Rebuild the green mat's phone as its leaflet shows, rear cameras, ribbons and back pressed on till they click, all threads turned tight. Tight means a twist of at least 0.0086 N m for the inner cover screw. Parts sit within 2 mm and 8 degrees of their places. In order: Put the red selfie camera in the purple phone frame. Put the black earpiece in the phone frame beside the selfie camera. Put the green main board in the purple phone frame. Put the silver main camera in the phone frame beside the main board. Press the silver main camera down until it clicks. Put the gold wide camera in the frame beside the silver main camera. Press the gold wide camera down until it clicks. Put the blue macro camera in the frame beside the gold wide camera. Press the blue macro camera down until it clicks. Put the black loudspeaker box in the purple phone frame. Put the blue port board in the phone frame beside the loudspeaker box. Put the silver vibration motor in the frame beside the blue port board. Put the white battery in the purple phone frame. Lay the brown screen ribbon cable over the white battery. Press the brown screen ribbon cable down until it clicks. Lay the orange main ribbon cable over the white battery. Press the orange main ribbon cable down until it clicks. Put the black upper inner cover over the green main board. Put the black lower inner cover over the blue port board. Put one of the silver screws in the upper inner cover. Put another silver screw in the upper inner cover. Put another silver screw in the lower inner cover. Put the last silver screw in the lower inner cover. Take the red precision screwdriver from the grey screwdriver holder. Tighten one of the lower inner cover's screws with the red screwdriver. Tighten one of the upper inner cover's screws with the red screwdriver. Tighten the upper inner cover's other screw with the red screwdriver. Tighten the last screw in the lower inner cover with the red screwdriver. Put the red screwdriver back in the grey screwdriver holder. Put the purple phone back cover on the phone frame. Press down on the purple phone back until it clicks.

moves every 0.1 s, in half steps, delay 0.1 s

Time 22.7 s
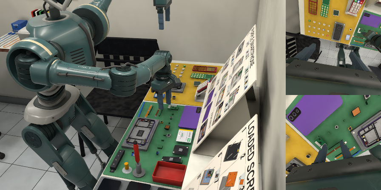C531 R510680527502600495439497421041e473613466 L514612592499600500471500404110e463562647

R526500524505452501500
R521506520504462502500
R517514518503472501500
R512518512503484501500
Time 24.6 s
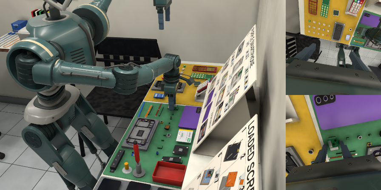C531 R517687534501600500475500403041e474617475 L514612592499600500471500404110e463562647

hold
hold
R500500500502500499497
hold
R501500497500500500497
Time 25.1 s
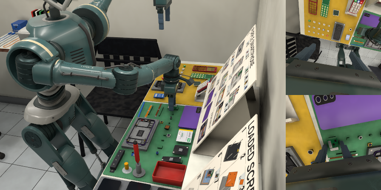C531 R517687534501600500475500403039e474618475 L514612592499600500471500404110e463562647

R500500500
R500500500500500500497
hold
R500500500500500500497
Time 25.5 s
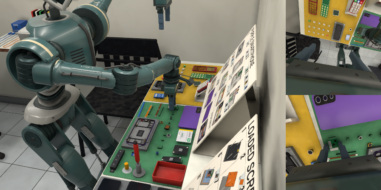C531 R517687534501600500475500403033e474618475 L514612592499600500471500404110e463562647

hold
hold
hold
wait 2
R500486500
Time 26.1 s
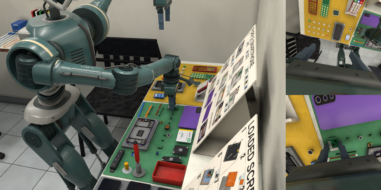C531 R517687534501600500475500403032e474618475 L514612592499600500471500404110e463562647

R498474497
R482464481
R463464462500502500500
R444478441
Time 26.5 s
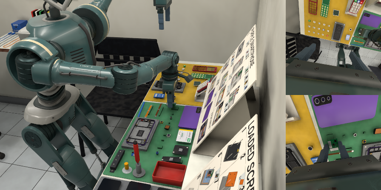C531 R515682531501600500475501403032e474615472 L514612592499600500471500404110e463562647

R431492427500504500500
R423500422
R425502421501504502500
R432502429499504503500
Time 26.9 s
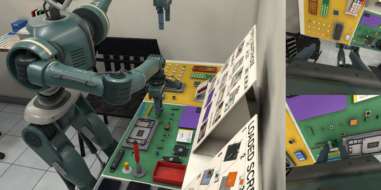C531 R500680517502600501473501404032e470612452 L514612592499600500471500404110e463562647

R440502438
R449504449498502501500
R460508461
R477512477
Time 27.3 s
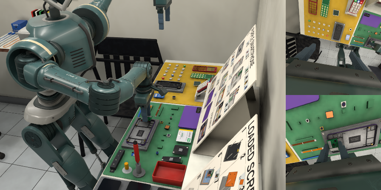C531 R487680505502600500471501404032e462612437 L514612592499600500471500404110e463562647

R491514489
R495510496
R499504498
hold
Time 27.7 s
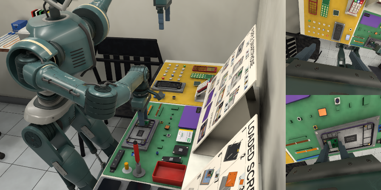C531 R485682502501600500471501404032e460613434 L514612592499600500471500404110e463562647

hold
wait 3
R498504501
R498508501
R498510504
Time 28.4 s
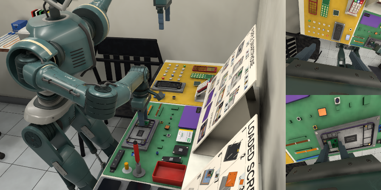C531 R485683503501600500471500404032e460613434 L514612592499600500471500404110e463562647

R499508503
hold
hold
hold
R500500500500500500505
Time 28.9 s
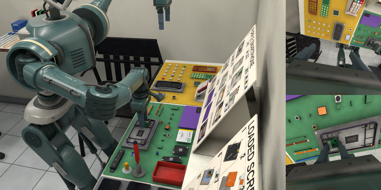C531 R485684503501600500471500404032e460614434 L514612592499600500471500404110e463562647

hold
hold
hold
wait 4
R503490498500500500485
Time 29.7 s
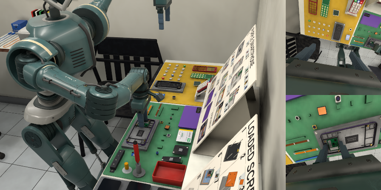C531 R485684503501600500471500404037e460614434 L514612592499600500471500404110e463562647

R509480492
R527482479500502500500
R548490467500504500500
R565496457501506502500
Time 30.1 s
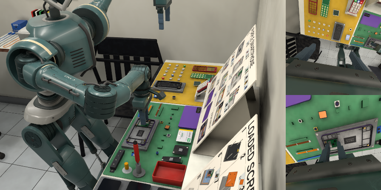C531 R487681501501600500470500405022e459612433 L514612592499600500471500404110e463562647

R572500450499508503500
R569502452498508501500
R560502460500506500500
R544506469500504500500
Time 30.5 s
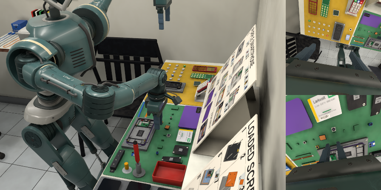C531 R501681491500600500465500406022e459611432 L514612592499600500471500404110e463562647

R531514477
R519516489
R509514495
R502508499
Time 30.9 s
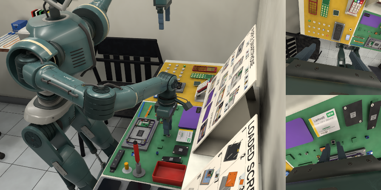C531 R509683486499600500464500407022e459613433 L514612592499600500471500404110e463562647

R500504500
hold
hold
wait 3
R500508500
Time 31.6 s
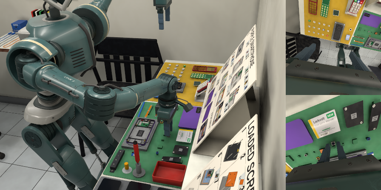C531 R509684485500600500464500407022e459613433 L514612592499600500471500404110e463562647

R500516500501498497500
R500518500
R500512500500498500500
R500506500500498500500
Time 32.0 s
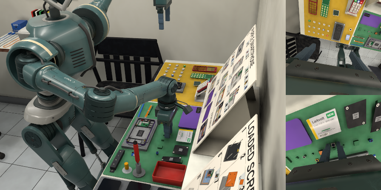C531 R509687485501600500465500406022e459615433 L514612592499600500471500404110e463562647

hold
hold
hold
R500500500500500500497
R500500500500500500496
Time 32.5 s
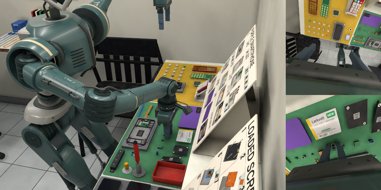C531 R509688485501600500465500406021e459615433 L514612592499600500471500404110e463562647

R500500500500500500497
hold
R500500500500500500497
hold
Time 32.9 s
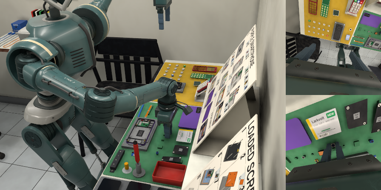C531 R509688485501600500465500406013e459615433 L514612592499600500471500404110e463562647

R500500500500500500497
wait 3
R500490500
R499478503
R492462510
R482456520500498500500
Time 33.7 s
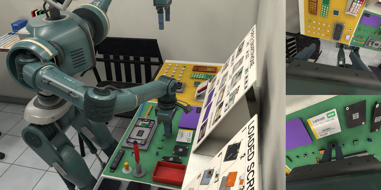C531 R509686486501600500465500406012e459614433 L514612592499600500471500404110e463562647

R466470541500496500500
R453488558500496500500
R451498562500496500500
R457500553500494500500
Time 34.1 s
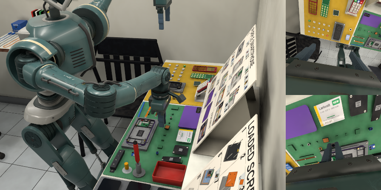C531 R502679494501600500467501405012e460611434 L514612592499600500471500404110e463562647

R466504544
R474506534
R483508522
R492510510501498502500
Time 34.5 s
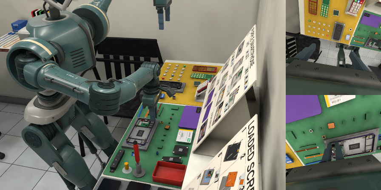C531 R495680504501600500470500405012e462612438 L514612592499600500471500404110e463562647

R497508502
hold
hold
hold
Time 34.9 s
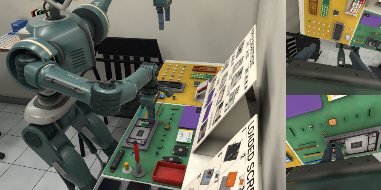C531 R494681505501600501471501404012e463613438 L514612592499600500471500404110e463562647

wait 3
R502506499
R502512499
R500514500
R500510500
hold
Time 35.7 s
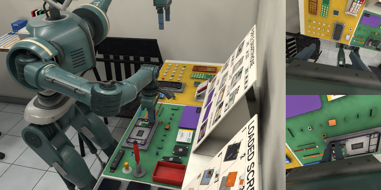C531 R494683505500600501471501404012e463614439 L514612592499600500471500404110e463562647

R500500500498502501500
hold
R500500500500500500500
R500500500500500500505
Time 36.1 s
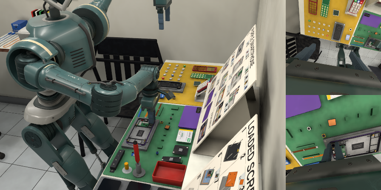C531 R494684505500600500470500405012e463614439 L514612592499600500471500404110e463562647

R500500500500500500500
hold
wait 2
R500498500
R500494500
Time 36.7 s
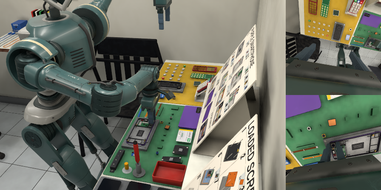C531 R494684505500600500470500405017e463614439 L514612592499600500471500404110e463562647

R500494500
R500496500
R500498500
hold
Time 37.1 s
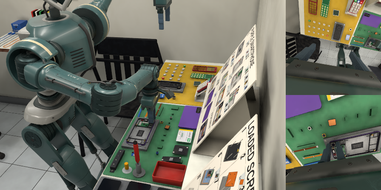C531 R494683505500600500470500405017e463614439 L514612592499600500471500404110e463562647

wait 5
R500500500500500500483
hold
hold
hold
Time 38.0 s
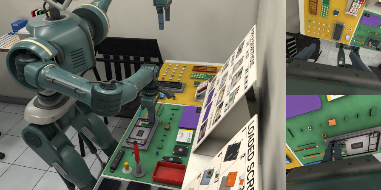C531 R494683505500600500470500405003e463614439 L514612592499600500471500404110e463562647

hold
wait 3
R500502500
R500506500
R500512500
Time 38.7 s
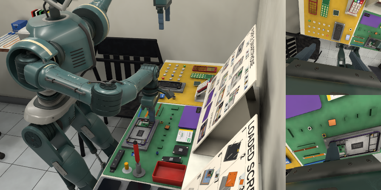C531 R494683505500600500470500405000e463614439 L514612592499600500471500404110e463562647

R500512500
R500516500
R500522500
R500526500
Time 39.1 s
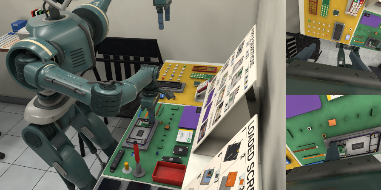C531 R494684505500600500470500405000e463614439 L514612592499600500471500404110e463562647

R500500500
hold
hold
hold
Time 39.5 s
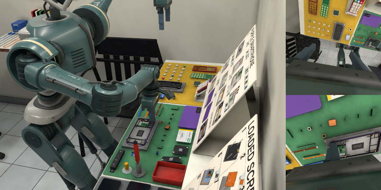C531 R494683505500600500470500405000e463614439 L514613592499600500471500404110e463562647

hold
hold
R500498500
R500494500
R500492500
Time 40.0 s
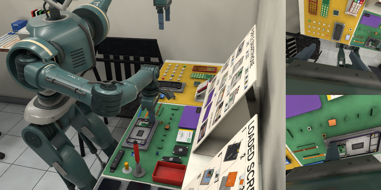C531 R494683505500600500470500405000e463614439 L514612592499600500471500404110e463562647

R500494500
hold
hold
hold
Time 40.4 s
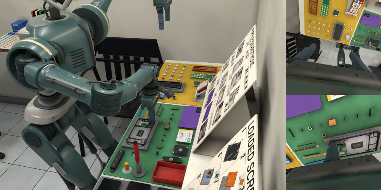C531 R494682505500600500470500405000e463614439 L514612592499600500471500404110e463562647

R507500503500500500520
R515500505
R529500510
R538500512
R535504512
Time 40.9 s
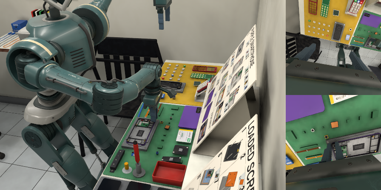C531 R497682506500600500470500405017e464614441 L514612592499600500471500404110e463562647

R527508510
R517510506
R508510502
R503508501
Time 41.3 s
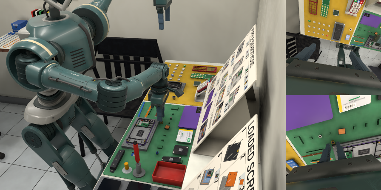C531 R503684508500600500470500405020e466615445 L514612592499600500471500404110e463562647

hold
R500500500
hold
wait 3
R502508499
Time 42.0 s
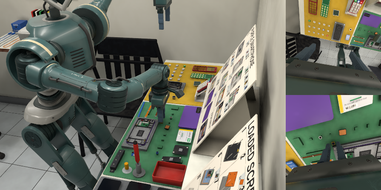C531 R504684508500600500470500405020e466615445 L514612592499600500471500404110e463562647

R502516499
R502518499
R502514499499500498500
hold
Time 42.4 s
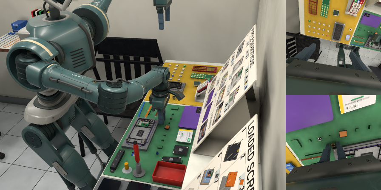C531 R504687508500600500470500405020e466616446 L514612592499600500471500404110e463562647

hold
R501500502
hold
R500500500500500500497
R500500500500500500496
hold
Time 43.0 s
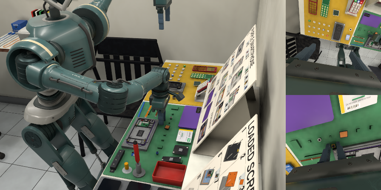C531 R504688508501600499470500405020e466617446 L514612592499600500471500404110e463562647

R500500500500500500497
hold
R500500500500500500497
hold
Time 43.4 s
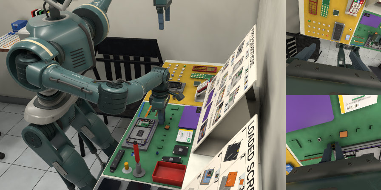C531 R504688508501600499470500405013e466617446 L514612592499600500471500404110e463562647

R500500500500500500497
hold
hold
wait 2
R500492500
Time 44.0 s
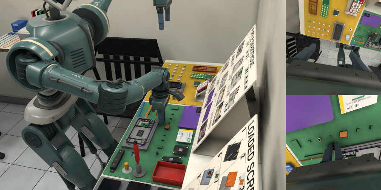C531 R504688508501600499470500405010e466617446 L514612592499600500471500404110e463562647

R499482498
R494466494
R484458489
R470468481
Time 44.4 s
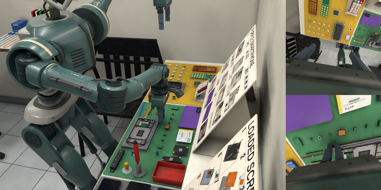C531 R503683507501600500470500405010e466615445 L514612592499600500471500404110e463562647

R460488472
R462500471
R471502478
R481506488
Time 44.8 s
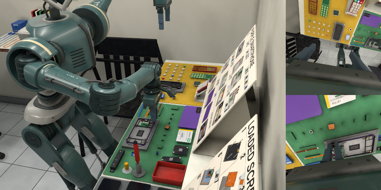C531 R496680502501600500470500405010e462612438 L514612592499600500471500404110e463562647

R490510494
hold
hold
R500500500
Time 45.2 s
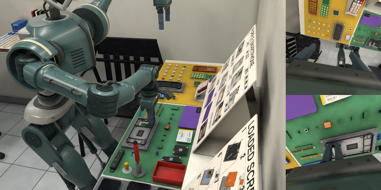C531 R494681501501600500470500405010e461613436 L514612592499600500471500404110e463562647

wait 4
R500506500
R498510501
R498510501
R501508502
hold
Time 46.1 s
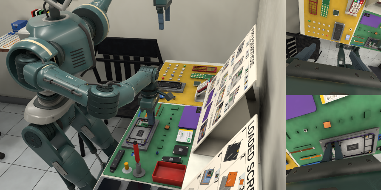C531 R493683501501600499470500405010e461614436 L514612592499600500471500404110e463562647

hold
hold
R500500500500500500505
hold
hold
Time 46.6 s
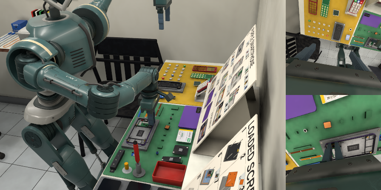C531 R493683501501600500470500405010e461614436 L514612592499600500471500404110e463562647

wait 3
R499498498
R499496498
R497494499
R496496500
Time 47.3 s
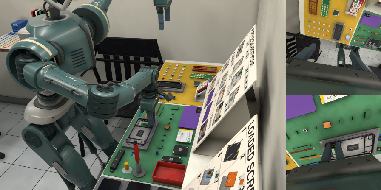C531 R493683501501600499470500405015e461614436 L514612592499600500471500404110e463562647

hold
hold
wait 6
R500500500500500500485
hold
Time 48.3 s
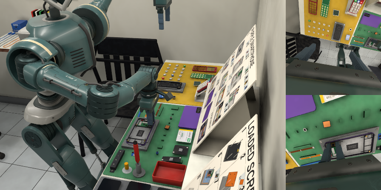C531 R493683501501600499470500405015e461613436 L514612592499600500471500404110e463562647

hold
hold
hold
hold
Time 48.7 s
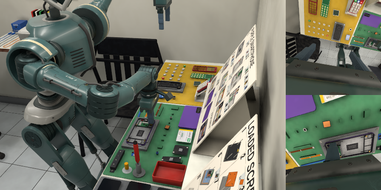C531 R493683501501600499470500405000e461613436 L514612592499600500471500404110e463562647

R500502500
R500506500
R500512500
R500512500
R499516498
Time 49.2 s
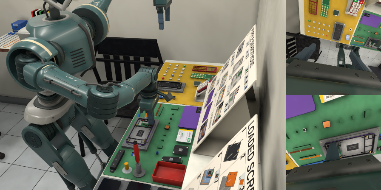C531 R493683501501600499470500405000e461614436 L514612592499600500471500404110e463562647

R499520498
R499524498
R502502499500500500500
R500500500
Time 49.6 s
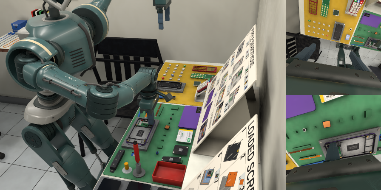C531 R493684501501600500470500405000e461614436 L514612592499600500471500404110e463562647

R500502500
hold
hold
hold
R497498499
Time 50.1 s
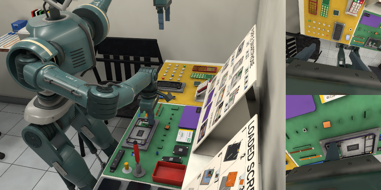C531 R493684501501600500470500405000e461614436 L514612592499600500471500404110e463562647

R497494499
R500492500
R500494500
R500496500
